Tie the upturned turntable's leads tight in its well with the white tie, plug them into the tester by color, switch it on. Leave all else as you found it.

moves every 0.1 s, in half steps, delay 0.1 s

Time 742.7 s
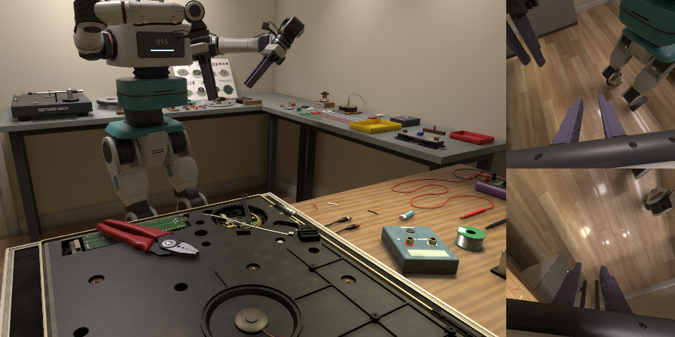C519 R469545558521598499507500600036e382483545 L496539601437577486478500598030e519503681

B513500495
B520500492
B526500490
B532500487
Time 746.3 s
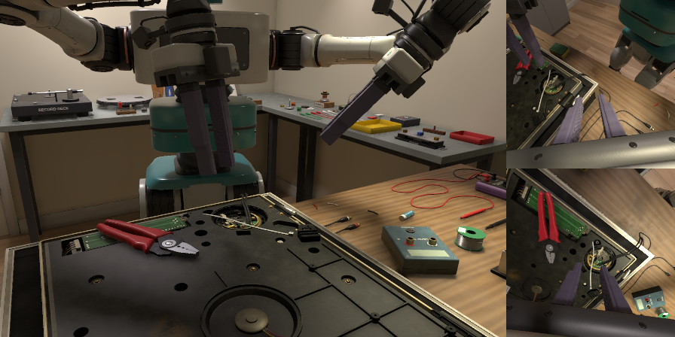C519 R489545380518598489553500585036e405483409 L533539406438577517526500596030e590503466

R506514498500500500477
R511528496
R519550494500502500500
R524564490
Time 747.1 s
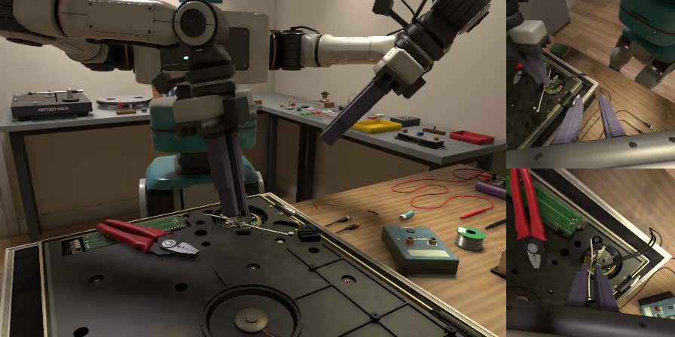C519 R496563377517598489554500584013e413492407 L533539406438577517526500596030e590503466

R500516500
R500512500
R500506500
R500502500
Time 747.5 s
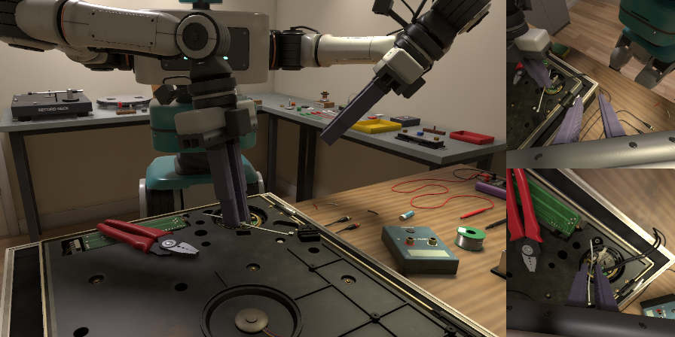C519 R496566377517598489554500584013e413493407 L533539406438577517526500596030e590503466

R500500500500502500487
hold
hold
hold
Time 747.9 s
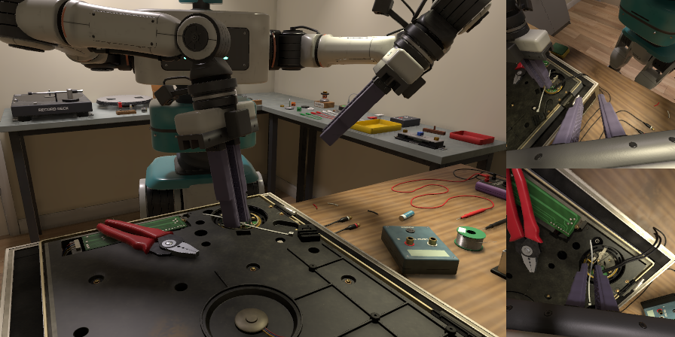C519 R496566377517598489555500583002e413493407 L533539406438577517526500596030e590503466

hold
hold
hold
hold
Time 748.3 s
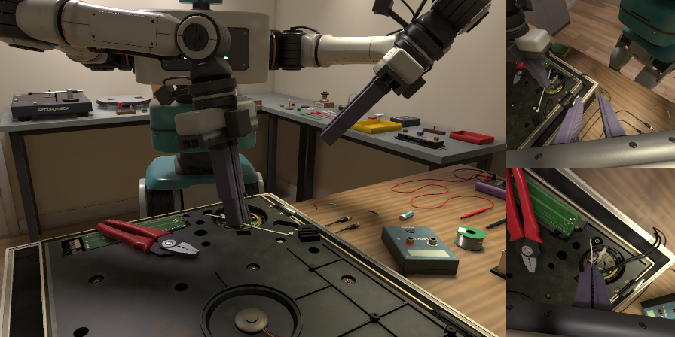C519 R496566377517598489555500583001e413493407 L533539406438577517526500596030e590503466

R500484500 L492502488500500500488
R497468505500498500500 L482504474501500502500
R484458524500496500500 L466506456501502504500
R474456544500492500500 L454510441501502504500
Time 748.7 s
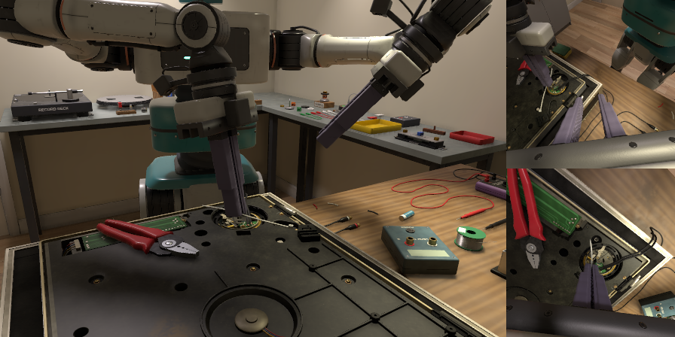C519 R495560380518598489554500584001e410490407 L529540400437576518527500596018e586504460

R465456557500490500500 L447512431501502504500
R463458562502490499500e453468510 L445512431499502504500
R469468549503492501500 L447518445499500504500
R479480534503494501500 L453524464
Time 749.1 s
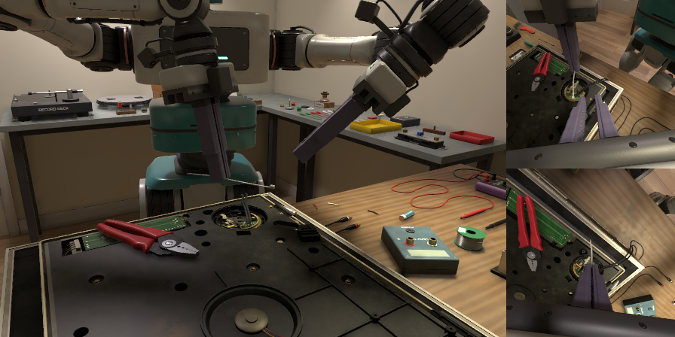C519 R487551392519598490548500588001e400484409 L517543386435573520529499596018e571504447

R491490518 L466526483
R498496507 L476522497498500501500
L488514502
hold
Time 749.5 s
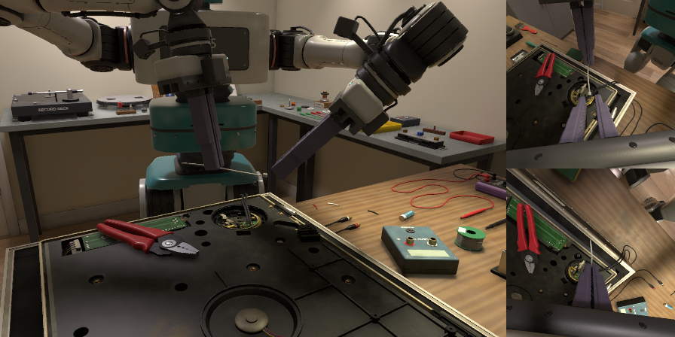C519 R486550394518598491547500588001e399483410 L511548385434573520529500596018e568507445

hold
hold
L494506502500498500496
L487514504
L485518507
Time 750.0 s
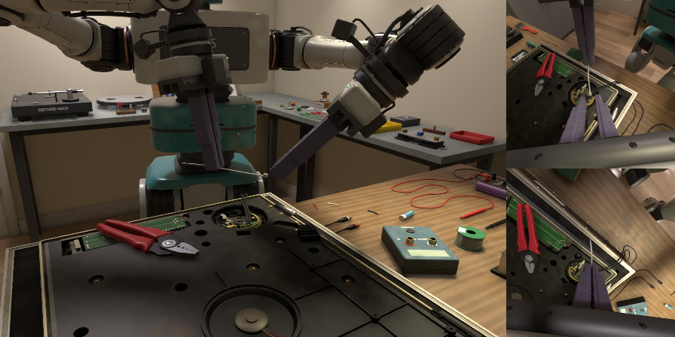C519 R486550394519598491547500588001e399483410 L510549385434573519528500596018e569508445

L487516506
L490510503
hold
hold
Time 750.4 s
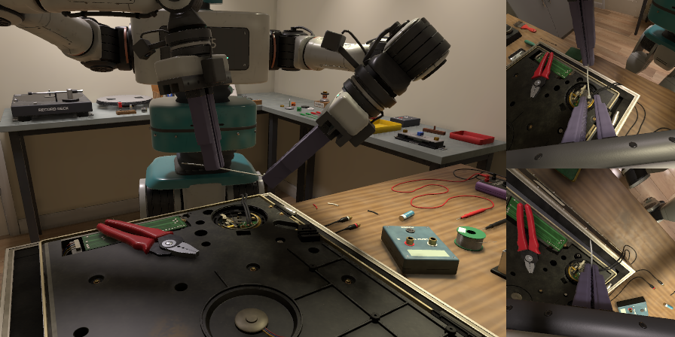C519 R486550394519598491547500588001e399483410 L508552386434573519528500596014e569509446

L500500500500500500486
hold
hold
hold
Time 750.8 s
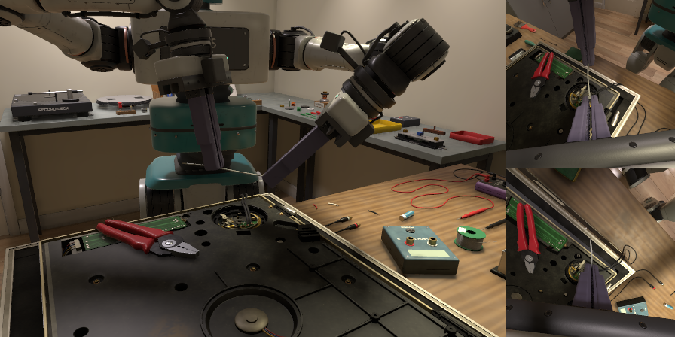C519 R486550394519598491547500588001e399483410 L508552386434573519528500596005e569509446

hold
hold
R498500501498500501524
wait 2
R500500500
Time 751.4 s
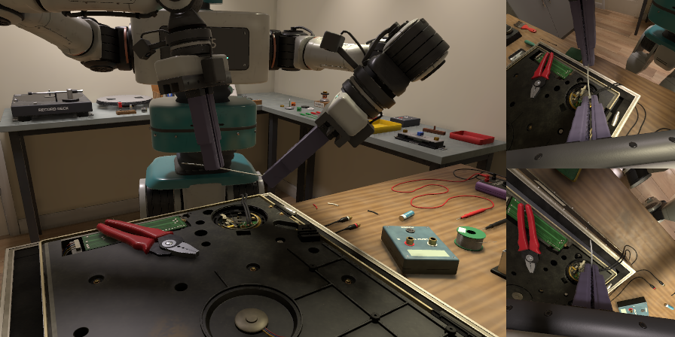C519 R486550394518598490547501588003e399483410 L508552386434573519528500596005e569509446

hold
hold
R502500499497496503500 L503502503504494501500
R501502497488492508500 L507508510516484504500
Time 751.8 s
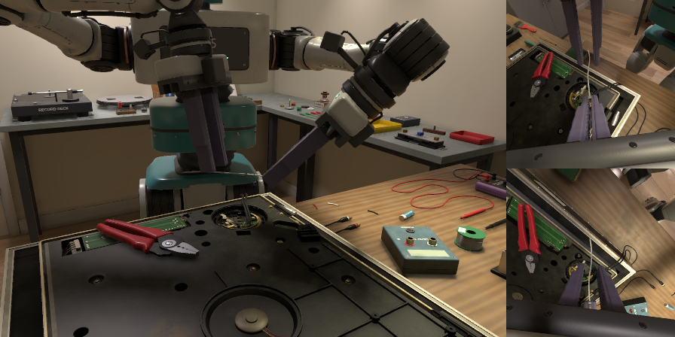C519 R486550394518598490546501589025e400483410 L508552386434573519527500596005e570509446

R503504495477486513500 L512514519526474509500
R504504492469480516500 L515516527533464511500
R503502491465476515500 L512514532537460512500
R501502491463474509500 L508510533540460513500
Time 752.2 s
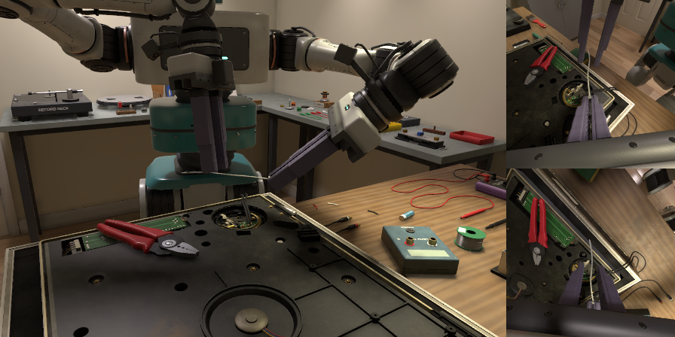C519 R487550393510596473534522591025e405479411 L510555391426565518506480598005e578515453

R501502489464472505500 L502508533540460513500e544518547
R501500489465472500500 L499506532540460513500e546510553
R501498489467472494500 L497502532537462512500e542510554
R500500487467472489500 L493496531537462512500
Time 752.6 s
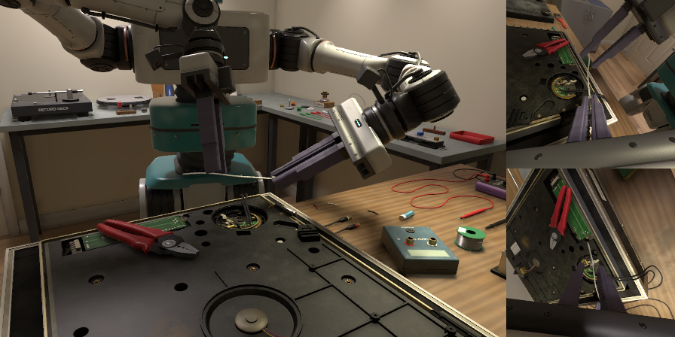C519 R487551390516585450514548587025e403477412 L511556398416553511480451585005e588518465

R502500487471474488500 L491492526535464512500
R503500491477478488500 L492496521530470510500
R502498493486484490500 L494496514521480506500
hold
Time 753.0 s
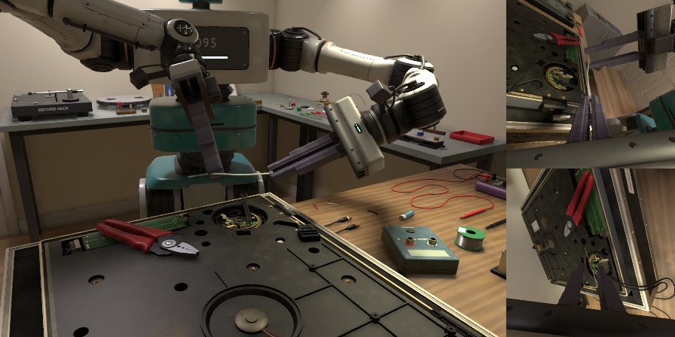C519 R487551388533572439503564577025e394479412 L509555403411545501465431563005e594519474

R499500498497498499474
L499500498500500500500
hold
hold
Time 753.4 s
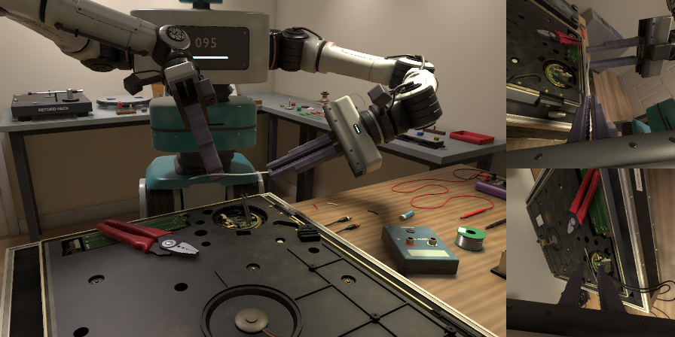C519 R487550388536570438503565576025e394480412 L509555404411545500464429561005e594519474

hold
hold
hold
hold
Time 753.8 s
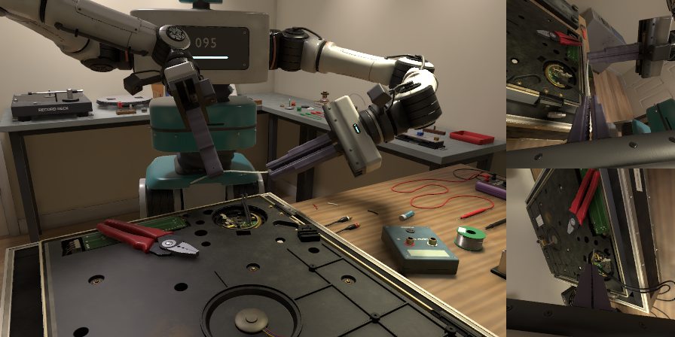C519 R487550388536570438503565576000e394480412 L509555404411545500464429561005e594519474

hold
hold
R500500500504512492500 L499500496498498501500
R499500498507526483500 L497500490499498503500
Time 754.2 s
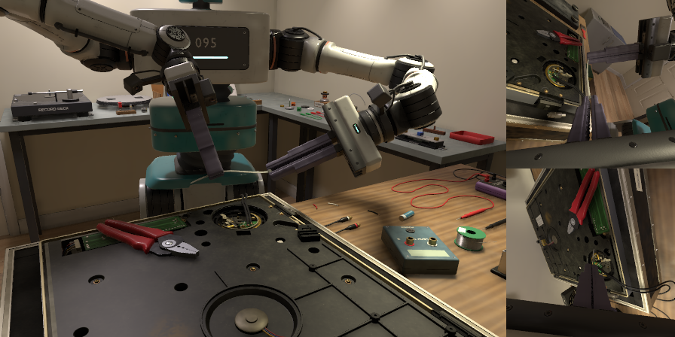C519 R487550388536570438504565576001e394480412 L509555403411545500464429561005e594519474

R499500498508538472500 L494498487499496504500
R499500496508546466500 L491498484497494505500
R499502496510548464500 L490496482497494505500
R501502496510550464500 L490496482497494505500
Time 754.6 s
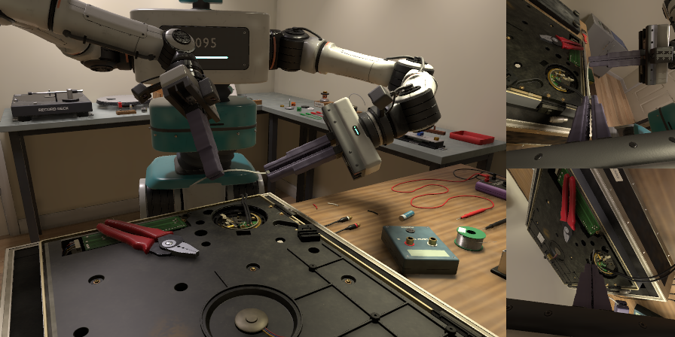C519 R487550387531567432541555573001e398486409 L507554400409542496465429561005e594520473

R501502496510550464500 L490498482497494505500
R499502496510550464500 L490498482497494505500
R498502494510550464500 L490498482497496503500
R499504496510550465500 L490498482495494504500
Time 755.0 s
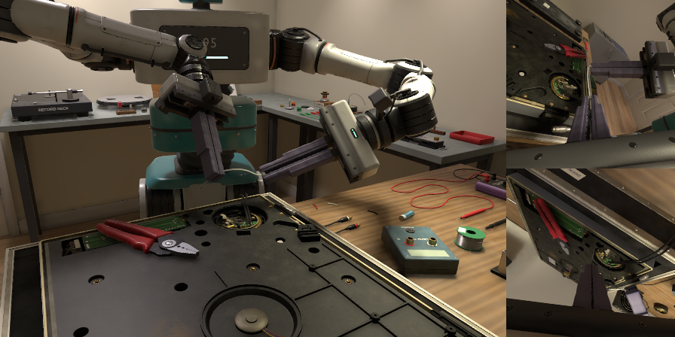C519 R487551386522565427578533553001e405493407 L505554396408538491465429561005e592522472

R497506497510550465500 L492498481495494506500
R499508496510550464500 L492498481497494505500
R499508496510550464500e522514497 L490498482497494505500
R499508496510550464500e525500501 L490498482497494505500
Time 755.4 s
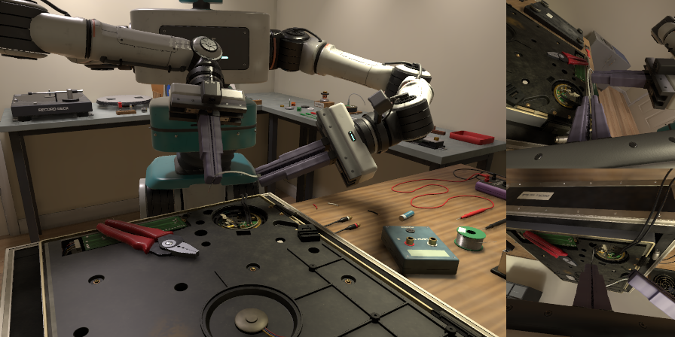C519 R486552385511566426598505519001e411498406 L503553392407535486465429561005e592524472

R499510496510550464500e526496502 L492498481497494505500
R499512496510550464500e521498502 L490498482497494505500
R497512497510548464500e515498502 L490498482497494505500
R497512497510548464500e513498502 L490496482497496505500
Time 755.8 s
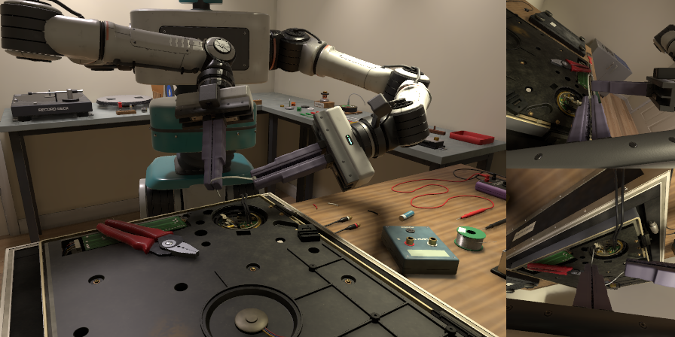C519 R486555384501570428595478480001e416498407 L501553388407531482465429561005e590526471

R499512496510550464500e511504501 L492496481497496505500
R499514496510550464500e506502500 L492498481497494505500
R499516496510550464500e502504499 L490498482497494503500
R499514496510548464500e502518499 L490498482497494503500
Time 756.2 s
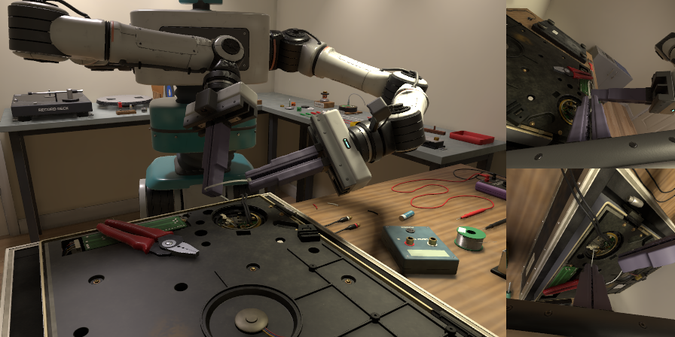C519 R486558383495575434571456445001e417498407 L499552384406527478465429561005e589528469

R499512498510540470500 L493498485497494505500
R499510498506528479500 L495498489
R500506500503516489500
hold
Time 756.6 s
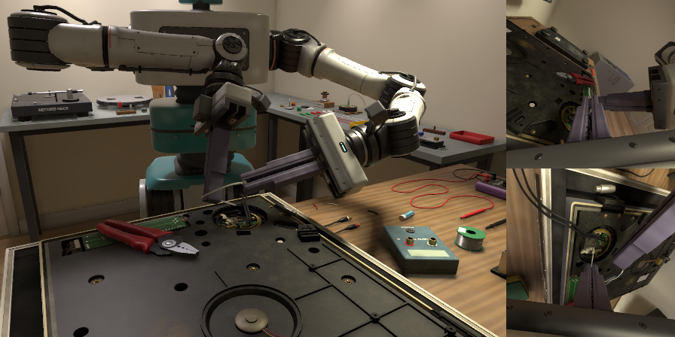C519 R486560383494580440544448426001e417502406 L497552381406524474465429561005e588529468

hold
hold
hold
R502510499 L504508501
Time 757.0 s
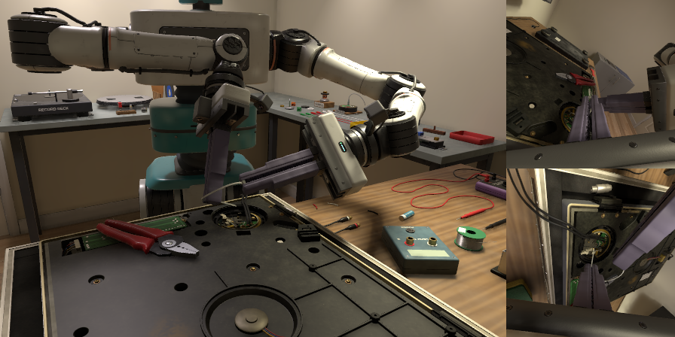C519 R486560383493580440543448426001e417502406 L497552381406524474465429561005e588529468

R505518503 L507514502
R512520505 L512514505
R517514507 L517512507
R520508511500498500500 L519506507498500501500
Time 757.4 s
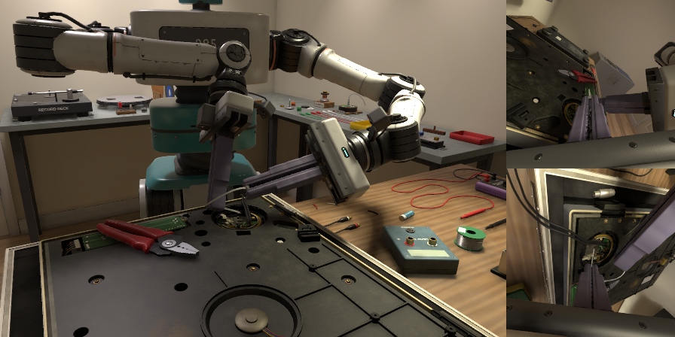C519 R488564384493580440543448426001e420504407 L500555382406524474465429561005e588530470

R519502509 L517502507
R517500507508500498500 L514502506
R514500506515502493500 L511500503503500501500
R507502502522502489500 L508500500505500503500
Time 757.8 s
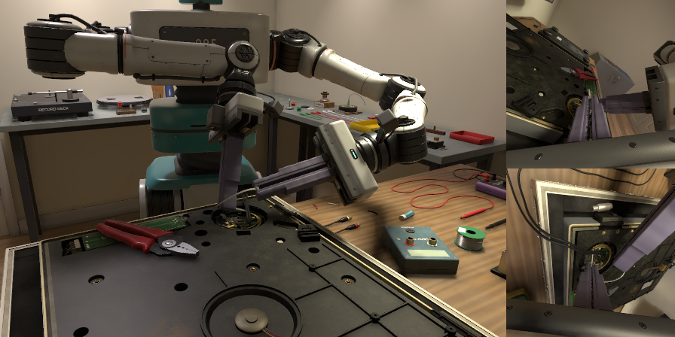C519 R492564386495583444542451423001e422505407 L503555383406524474465429561005e590530472

R504502501529504485500 L506500498505500503500
R503502501532506482500 L502500499505500503500
R501502502530508480500 L502500499507500502500
R503500503525514480500 L504500499514502504500
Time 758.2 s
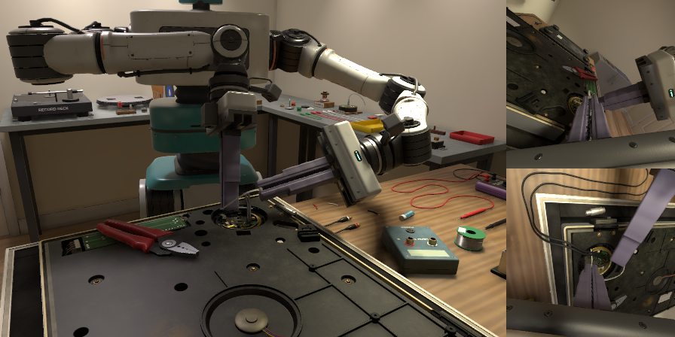C519 R492565386505593464533465412001e414507406 L504555383406524475466426558005e589530471

R504500505521520481500 L504500501519502507500
R504498505518526484500 L505502503519502509500e494494487
R504498507517530486500 L507502502522502510500
R504496507517532488500 L506500500524502509500
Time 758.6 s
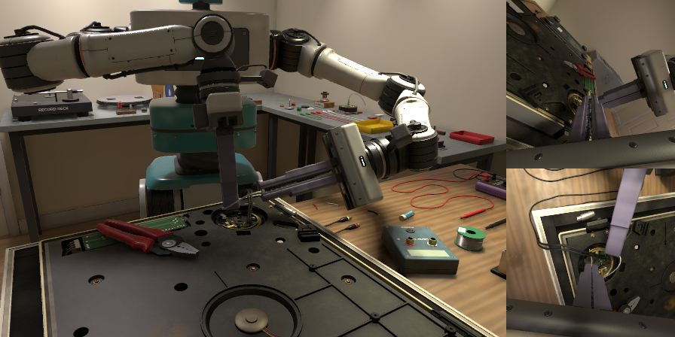C519 R493564387512597477511475404001e411510406 L505556384404521481472416546005e588529468

R504496507515532489500 L505502503524502509500
R505496509515530489500 L504504505524502509500
R505496509515530489500 L504504505524504511500
R504498507513532488500 L504506507524504511500
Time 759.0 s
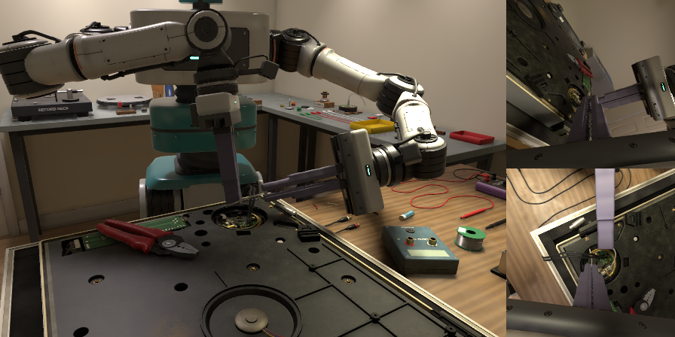C519 R494563389516598485486488402001e411512406 L506556384402517487479407529005e585530466

R504498505510532486500 L503508510524502509500
R501498504507528487500 L500510513521502508500
R498498501501522491500 L500512513517502507500
R498500501498512494500 L499508509509500503500
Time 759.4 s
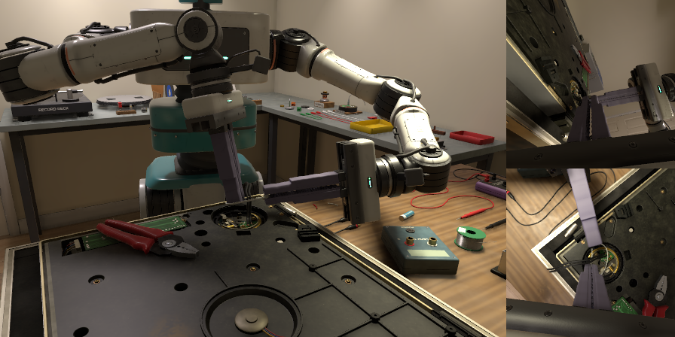C519 R495563390522597486464495407001e407515407 L506559387401513491486402514005e584532465

R500500500
L502500499500500500500
hold
hold
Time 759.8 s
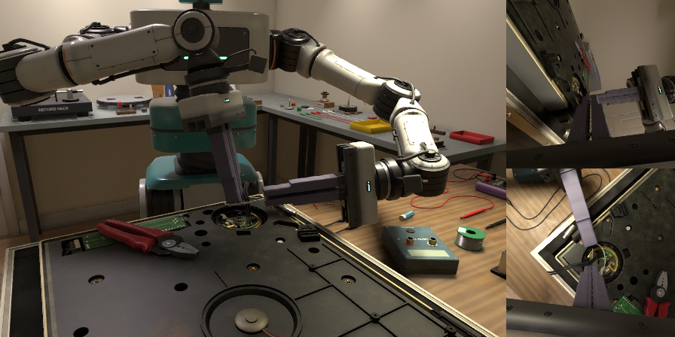C519 R495563390523596485463494407001e407515407 L506559387401513491486402512005e584532465

L498498501
L496498501
hold
hold
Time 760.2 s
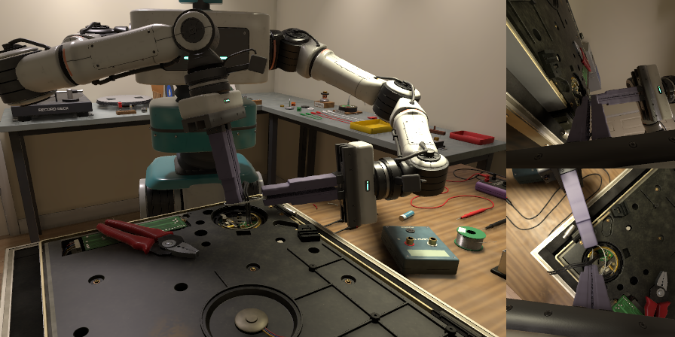C519 R495563390522596485463494407001e407515407 L506559387401513491486402512005e584532465

hold
L499502504
L496506508
L496504508
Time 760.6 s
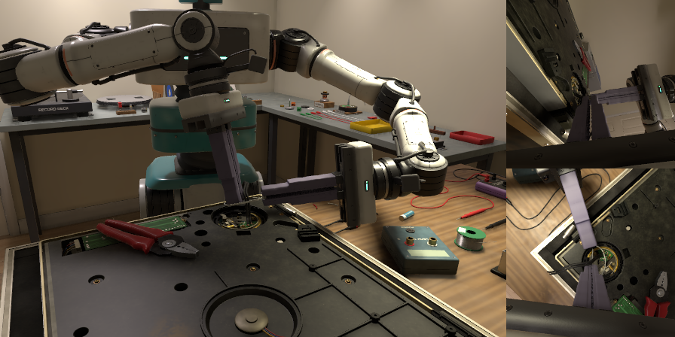C519 R495563390522596485463494407001e407515407 L505559388401513491486402512005e584532466

L495502504
L494502502
L492502502
L494500502498490501500
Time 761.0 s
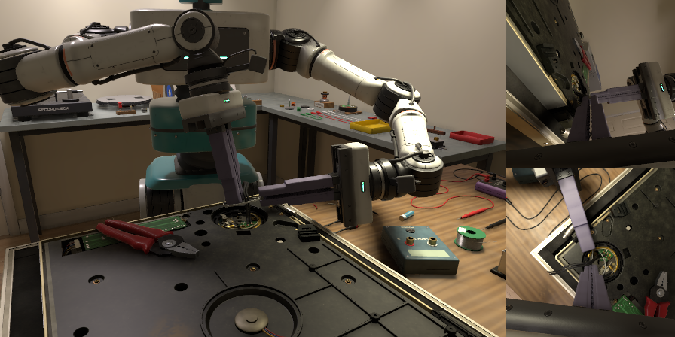C519 R495563390522596485463494407001e407515407 L504560389401513491486402512005e585533466

L496500499497480503500
L496500499497472503500
L496500499495468504500
L496500501495472504500
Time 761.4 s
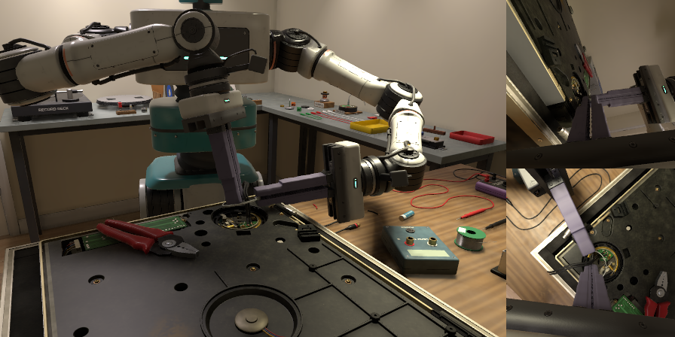C519 R495563390522596485463494407001e407515407 L503560389405510472486402513005e591535477

L496500501497478505500
L496500499499486503500
L494502500
L490502503502512499500
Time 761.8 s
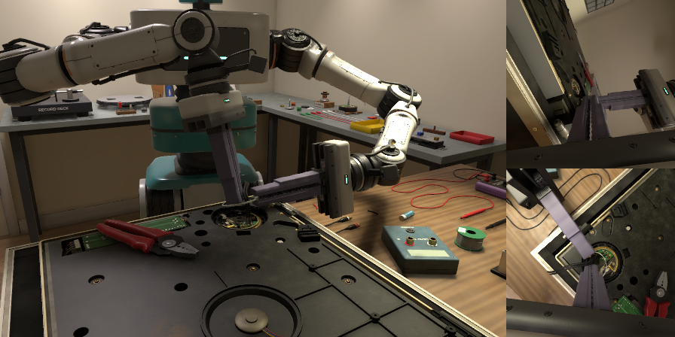C519 R495563390522596485463494407001e407515407 L502560389408508461486402512005e592536482

L487502504504526499500
L487502504503530497500
L489502505503528497500
L491500505503516497500
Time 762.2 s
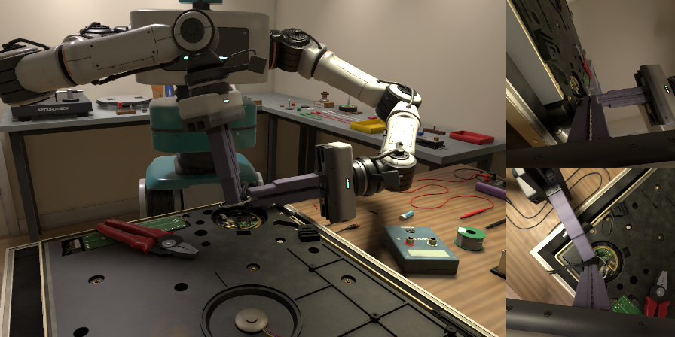C519 R494563390522596485463494407001e407515407 L500561389403511479487402513005e588535473

L493500504501506497500
hold
hold
R504498499499500498510
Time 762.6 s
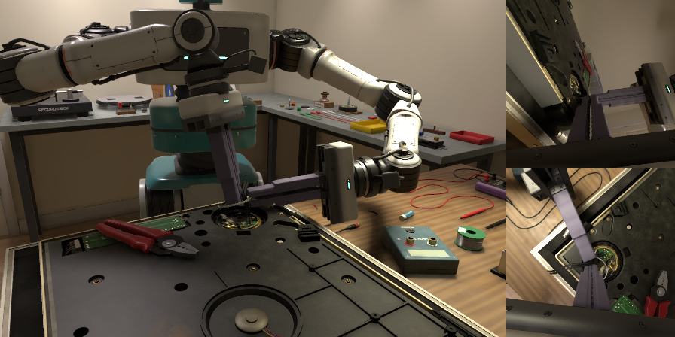C519 R494563390522596485463494407001e407515407 L500561389403512481486402512005e588535472

hold
hold
hold
hold
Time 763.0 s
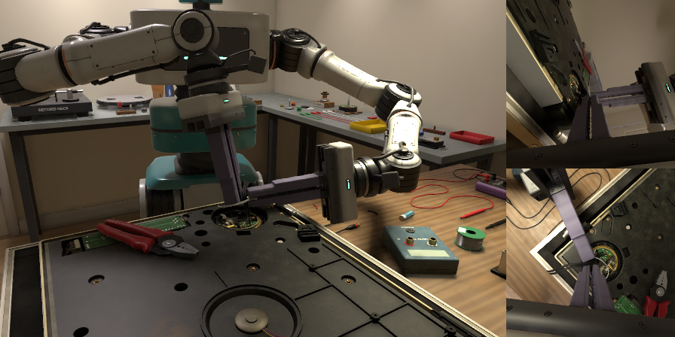C519 R494563390522596485463494407010e407515407 L500561390402512481486402512005e588535472

hold
R503496503
R500488506 L497498499
R496476508501498497506 L499498498497500499500
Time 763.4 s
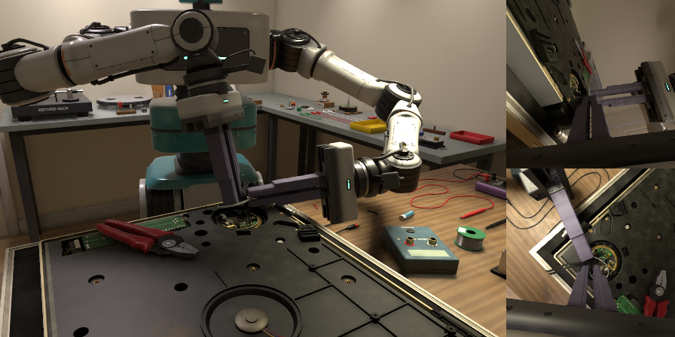C519 R494562390522596485463494407010e406515407 L500561390402512482486402512005e588535472

R495466506505490494500 L501496497486504490500
R498466501507482489500 L502494499473512481500
R505476496510474484500 L502494499461518474500e500468479
R510484493511468480500 L502494499453520469500
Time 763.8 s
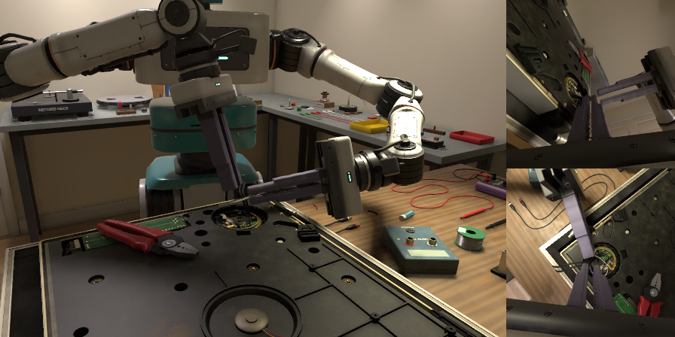C519 R494555390531595493475501403016e402514407 L500560389403521486476409533005e588531469

R512488492511466480500 L504496499451522465500
R512492492511466480500 L504498499451524465500
R514498491512466479500 L503502497450524465500
R514502491512466479500 L503506497450522465500
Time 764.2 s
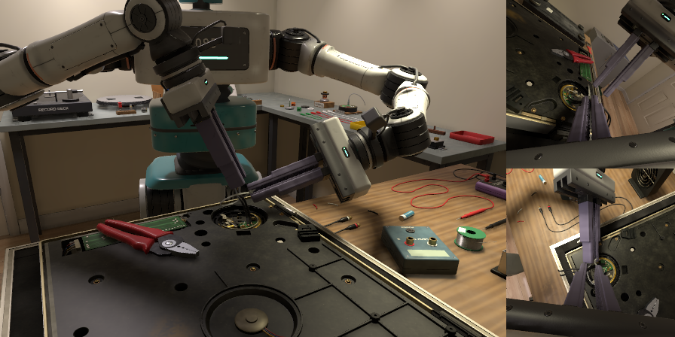C519 R497554388545589512502512401016e400518408 L501559389410542491464437569005e588524465

R516504491510466478500 L504508499450522465500
R514506491511468480500 L506508498452522467500
R510506493507474483500 L503508497461518474500
R507506496505482488500 L501508497473512481500
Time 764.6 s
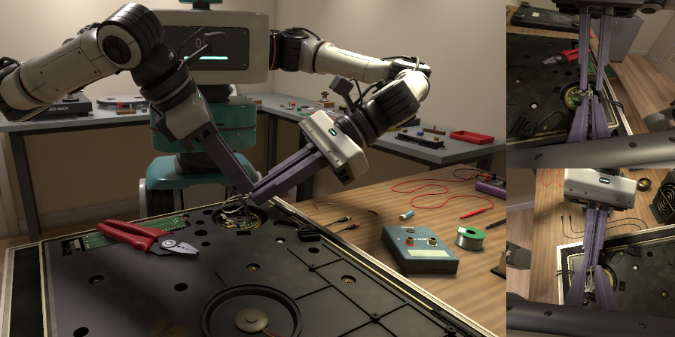C519 R500555386553579530528517405016e405522408 L502561388420558486466475591005e589519465

R503502497503490495500 L500504500486506490500
L500500500
hold
hold
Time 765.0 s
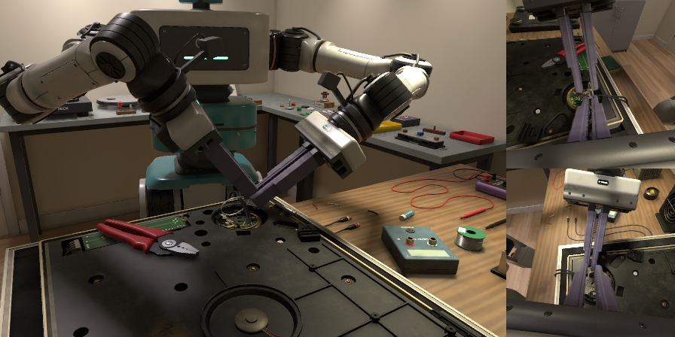C519 R500555386553578533532518407016e407522408 L502561388422561485468483593005e589518465

R500500500
hold
R505504503
R508510504499500498500
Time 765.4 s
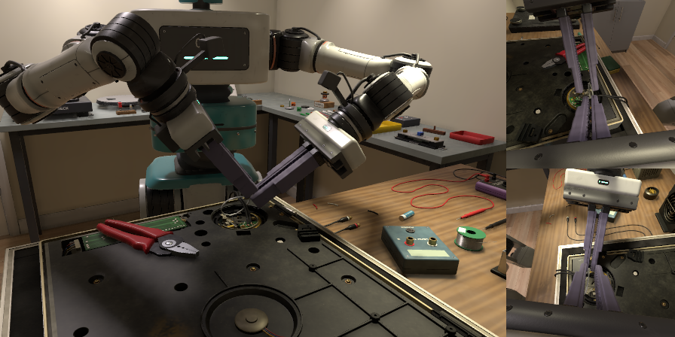C519 R500555386553578533532518407016e407523408 L502561388422561485468482593005e589518465

R510512505
R508510504
R505506503
hold
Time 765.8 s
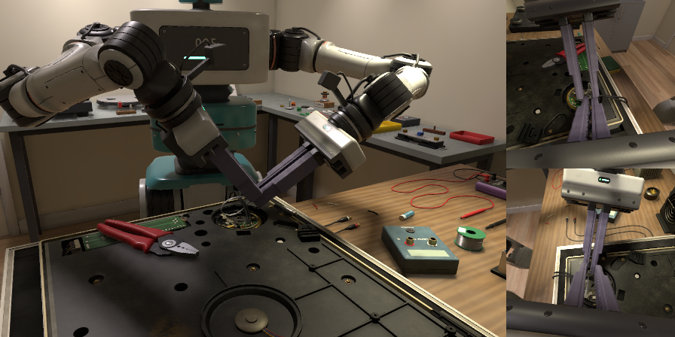C519 R502557387554577533532517407016e407524408 L502561388422561485468482593005e589518465

hold
R500500500500500500484
hold
hold
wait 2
